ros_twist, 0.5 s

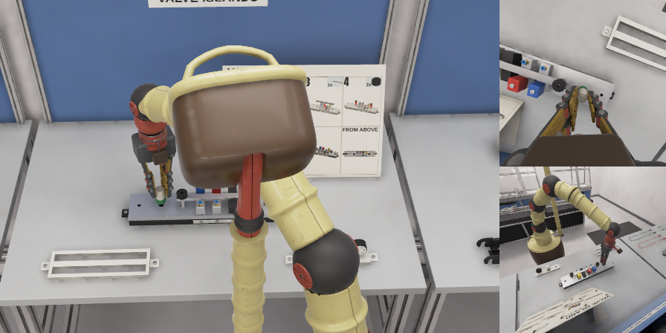R 585 351 94, 0 0 -100, -32 95 0, 21. Base. Camera -616 262 1386, 69 -8 -72, -10 -99 1

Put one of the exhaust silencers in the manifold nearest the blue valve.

twist: {linear: {x: 0.000, y: 0.001, z: -0.022}, angular: {x: 0.01, y: -0.01, z: 0.02}}
gripper: {position: 0.014}
cmd_vel: {linear: {x: 0.000, y: 0.000}, angular: {z: 0.000}}
